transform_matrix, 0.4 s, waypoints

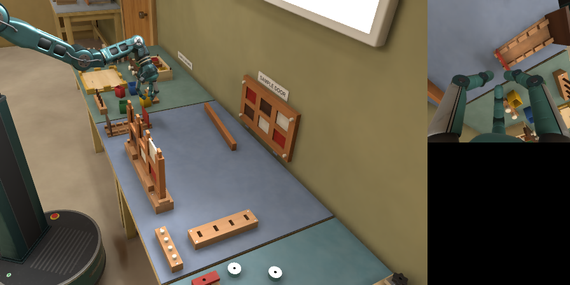R 451 398 165, -4 -2 -100, -91 42 2, 23, tips 0 -20 152, 17 10 153, -18 10 152. Base. Camera 1018 -997 939, -14 81 -57, 98 20 4
matrix: -0.423 -0.905 -0.038 0.451 -0.905 0.424 -0.023 0.398 0.037 0.024 -0.999 0.165; gripper: 0.023; thumb: 0.000 -0.020 0.152; index: 0.017 0.010 0.153; middle: -0.018 0.010 0.152
base: 0.000 0.000 0.000

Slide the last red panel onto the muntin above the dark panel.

matrix: -0.424 -0.905 -0.037 0.451 -0.905 0.425 -0.022 0.399 0.036 0.024 -0.999 0.127; index: 0.018 0.010 0.152; middle: -0.017 0.010 0.152
